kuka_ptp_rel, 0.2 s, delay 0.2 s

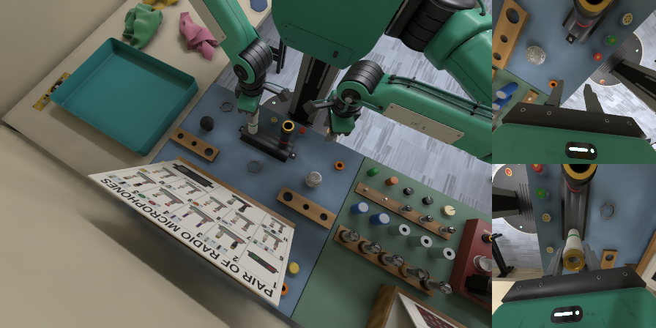R joints 135 13 -133 125 -62 46 159, 419 -56 150, 1 -1 -100, 97 24 1, 39. L joints 99 49 -97 142 93 -85 33, 351 170 146, 0 0 -100, -86 -51 0, 40. Torso joints 582. Base. Camera 735 149 745, -26 -21 -94, -54 84 -4

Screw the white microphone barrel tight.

R: PTP_REL {A1 -0.01, A2 -0.03, A3 -0.04, A4 0.08, A5 -0.09, A6 -0.07, A7 0.10}
R: GRIP(52.9)
L: PTP_REL {A1 0.00, A2 0.06, A3 0.00, A4 0.04, A5 -0.01, A6 0.01, A7 -0.02}
